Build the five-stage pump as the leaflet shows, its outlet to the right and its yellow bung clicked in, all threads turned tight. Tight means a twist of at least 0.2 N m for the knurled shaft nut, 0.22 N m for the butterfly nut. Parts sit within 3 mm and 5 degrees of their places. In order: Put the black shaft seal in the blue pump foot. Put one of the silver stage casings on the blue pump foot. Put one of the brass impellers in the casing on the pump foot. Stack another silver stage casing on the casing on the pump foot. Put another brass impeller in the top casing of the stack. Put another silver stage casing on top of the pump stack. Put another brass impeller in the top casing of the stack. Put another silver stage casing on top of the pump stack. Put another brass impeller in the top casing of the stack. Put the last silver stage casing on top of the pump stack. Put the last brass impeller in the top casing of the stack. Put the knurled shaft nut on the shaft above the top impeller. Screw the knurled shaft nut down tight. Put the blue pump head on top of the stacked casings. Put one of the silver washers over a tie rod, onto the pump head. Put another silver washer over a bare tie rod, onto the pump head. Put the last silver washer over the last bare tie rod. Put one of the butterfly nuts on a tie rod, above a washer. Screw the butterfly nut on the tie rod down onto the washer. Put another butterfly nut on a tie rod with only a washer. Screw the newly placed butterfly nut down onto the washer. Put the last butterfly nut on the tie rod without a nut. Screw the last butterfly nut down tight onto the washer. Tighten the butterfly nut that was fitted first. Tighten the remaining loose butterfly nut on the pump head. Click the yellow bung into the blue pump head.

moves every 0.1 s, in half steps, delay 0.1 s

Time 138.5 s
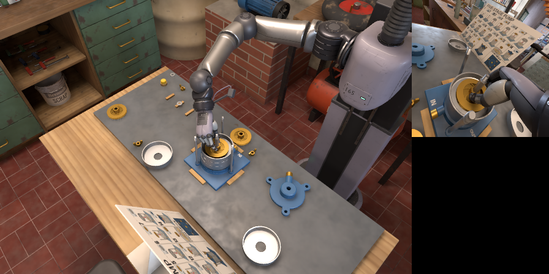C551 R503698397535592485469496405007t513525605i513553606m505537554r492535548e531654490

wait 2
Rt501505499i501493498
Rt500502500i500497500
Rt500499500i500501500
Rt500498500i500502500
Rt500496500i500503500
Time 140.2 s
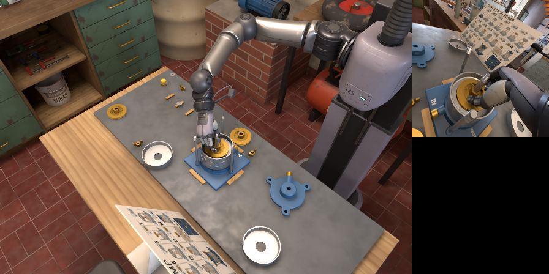C551 R503698397535592484469496405016t513519605i513560605m505536562r492534555e531654490

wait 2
R502478500
R502454500
R502422500
R502404500
R502406498
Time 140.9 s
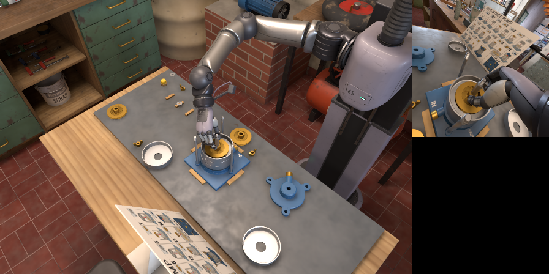C551 R503693397535592484469496405016t513519605i513560605m505536562r492534555e531653490

R502420498
R502448498
R502470500
hold
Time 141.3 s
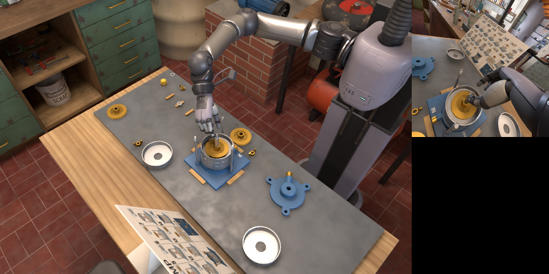C551 R503680397535592485469496405016t513519605i513560605m505536562r492534555e531649490

hold
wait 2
Rt500499500i500501500m500500501
Rt500493501i501509502m499500508r500499505
Rt500483501i500519501m498512529r499500521
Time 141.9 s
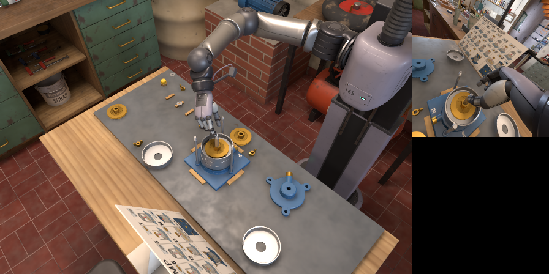C551 R503678397535592485469496405016t513519605i513560605m505536562r492534555e531649490

Rt500475499i503523499m498537540r498522543
Rt500477497i503519497m499549532r498546542
Ri504512497m500537514r499554524
Ri503506499m500520502r500532506
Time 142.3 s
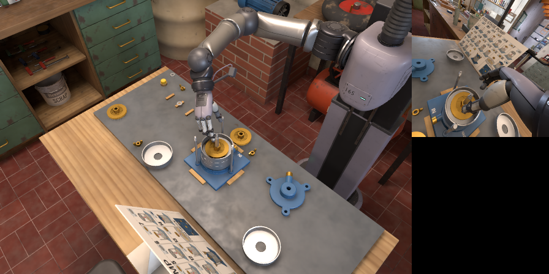C551 R503678397535592485469496405066t512496605i515583605m503566603r490552598e531649490

Rm500510500r500516498
Rr500507499
hold
hold
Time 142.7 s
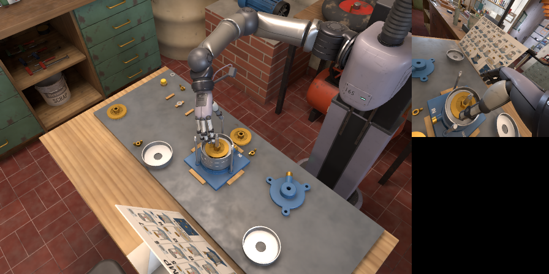C551 R503678397535592485469496405081t512490603i518589604m503589606r490589603e531649490

R514494476498498504500t500505501i500495501m500498499r500498500
R528488452494496508500t500517502i500487501m500489500r500489500e492500480
R548482420490492516500t500517502i500486501m500488500r500489500e488498466
R560480400488490520500t500514500i500488500m500488500r500490499e484500452
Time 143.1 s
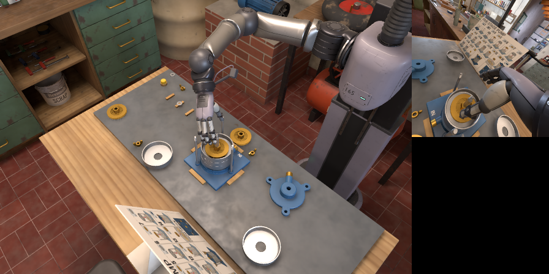C551 R504678395534593484470495405077t512495604i518583605m503586605r490586603e531648488

R570484384486488522500t500510500i500489500m500488500r500490499
R574492378484488524500t500512500i500489500m500488500r500489500
R576504376482486524500t500513500i500488500m500488500r500488500
R574516376480486524500i500489500m500488500r500488500
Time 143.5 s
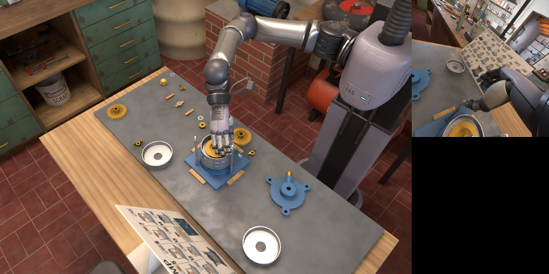C551 R515676375523595479477484404040t512514605i518566606m503568605r490570602e528648477

R574534380480486522500t500503500i500494500m500495500r500489500e490512420
R570552386480486522500t500503500i500496500m500495500r500495500e494520424
R566572396478488522500t500502499i500497499m500499499r500496500e496532426
R558588406478486522500t501507498i500495499m500497499e502542430
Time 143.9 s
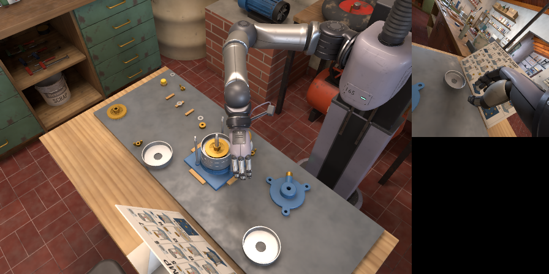C551 R524680358514595471486473405026t512520605i518558606m503560605r490559602e526649467

R550604422476486522500t500501500i500499500m500499500
R542614440478486520500t501504499i500498500m500499500
R530610462480488518500t500497501i500502501m500499501
R518592480484490514500i500502500
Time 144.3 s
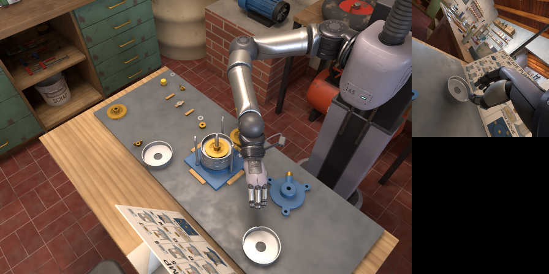C551 R532695345506592461497461408019t513524604i518554605m503558605r490557602e527656457

R510560492m500499500
hold
hold
hold
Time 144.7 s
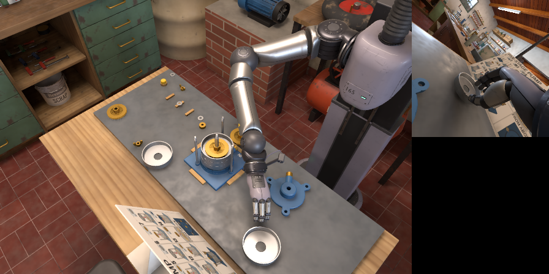C551 R534707342502589455503455411022t513522604i518556605m503556605r490557602e528662455

R502500500
hold
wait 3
R502512486
R502528474
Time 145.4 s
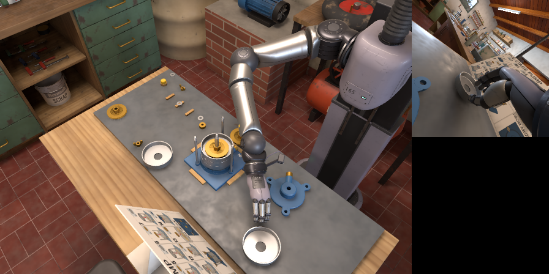C551 R534707342502589455503455411022t513522604i518556605m503556605r490557602e528663455

R502538470
R502540476
R502538486
R502534494
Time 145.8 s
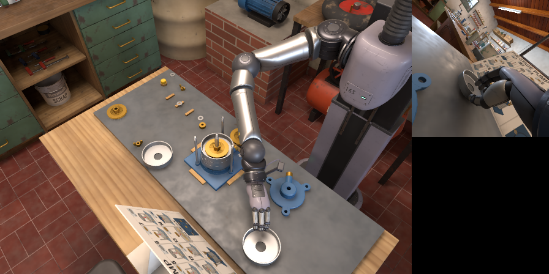C551 R533713338502589455504455411022t513522604i518556605m503556605r490557602e529664450

R504524496
R502512498
hold
R502502500
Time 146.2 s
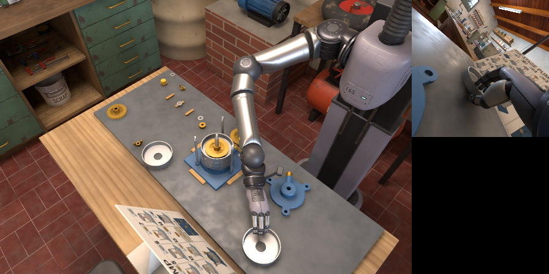C551 R533717337502589455504455411022t513522604i518556605m503556605r490557602e530667449

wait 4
Rt500505500i500496500m500495500r500495500
hold
Ri500496500m500495500r500495500
Rt500504500i500495500m500495500r500495500
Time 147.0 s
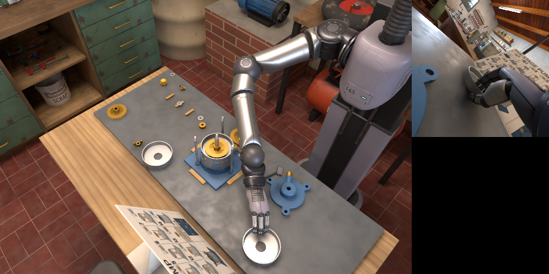C551 R533717337502589455503455411015t513525604i518554605m503553605r490553602e530667449

Rt500504500m500495500r500495500
Rt500504500i500495500m500495500r500495500
Rt500504500i500495500m500495500
Rt500504500i500495500m500495500r500500499
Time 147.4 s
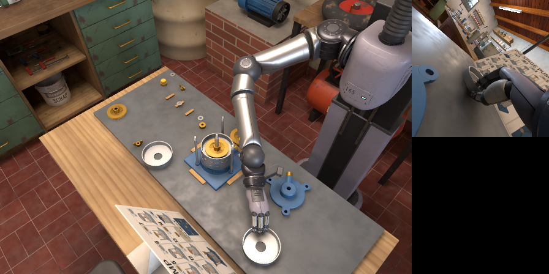C551 R534717337502589455504455411004t513530604i518548605m503547605r490548603e530667448

Rt500499500i500495500m500496500
Rt501513495i499492497m500497498r500497499
Rt503527486i499485492m500494495r500496499
Rt504532482i498483490m501492494
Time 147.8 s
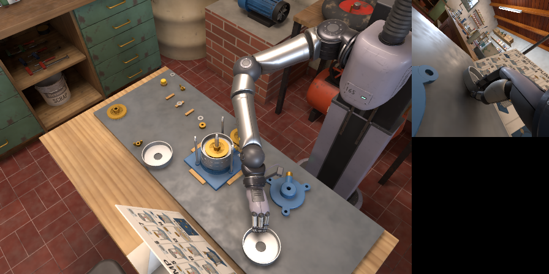C551 R534717337502589455504455411001t513531604i518545606m503543606r490548602e530667448

Rt504529484r501495498
R504496500t503531481i494482490r501494497
Rt503530482i496481490m500491495
Rt503531481i496480489
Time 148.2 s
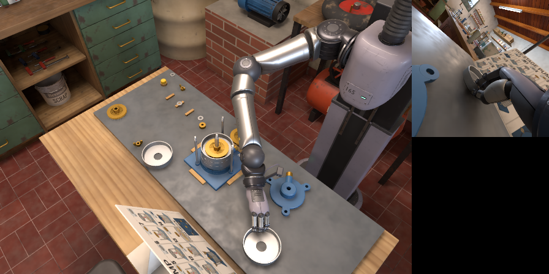C551 R534717337502589455503455411000t515534603i520545605m505544604r490548602e530667448

hold
hold
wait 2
R502494500t501530482r500497499
hold
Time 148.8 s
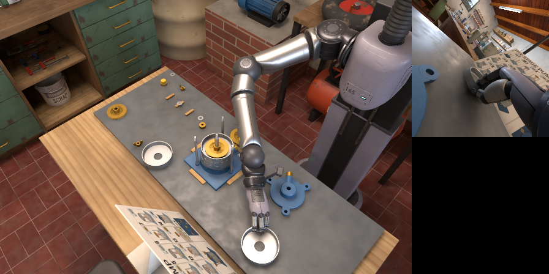C551 R534717337502589455504455411000t516536603i518545605m506543604r490546601e530667448

hold
hold
Rt500529482i498479488m499491495r501496498
hold
hold
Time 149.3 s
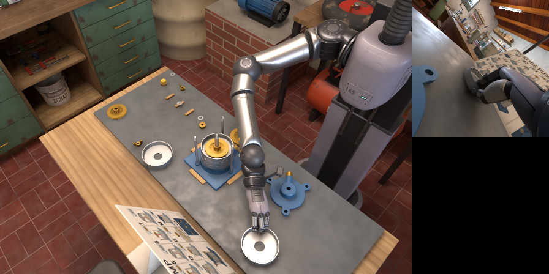C551 R533717337502589455503455411000t516536603i518545605m506543604r490546601e530667448

R502480500
R502462502
R502438502
R500416502
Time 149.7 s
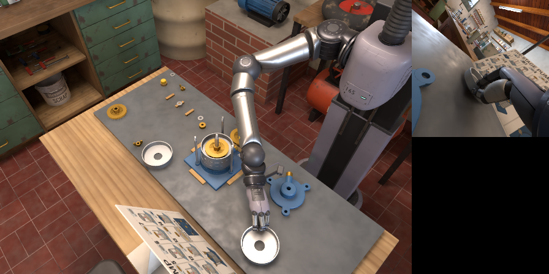C551 R533714337502589455503455411000t516535603i518545605m507543604r490546601e529666449

R498392508498498500500t499529482m497490494e488450520
R494376518498496500500
R480380542498490502500
R468392568498482502500e490470572
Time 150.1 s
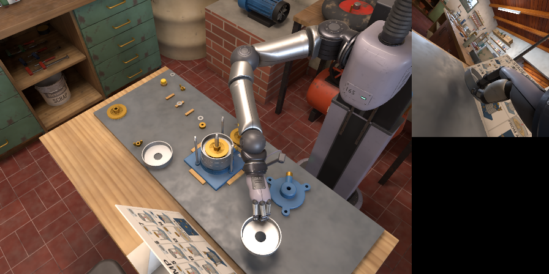C551 R532698339503589455504455411000t516535603i518545605m507543604r491546601e528658451

R456414592498474500500e492500586
R448430608498470500500e498520592
R446440616498466500500e502522586
R444442618498466500500e506518578
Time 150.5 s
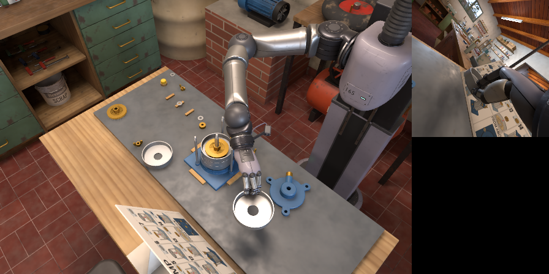C551 R524684355509590456517455412000t516535603i518545605m507543604r491546601e526656467

R442446618498466500500
R442448618498466500500t498529483m497489494
R440448620498466500500
R440448620498468500500
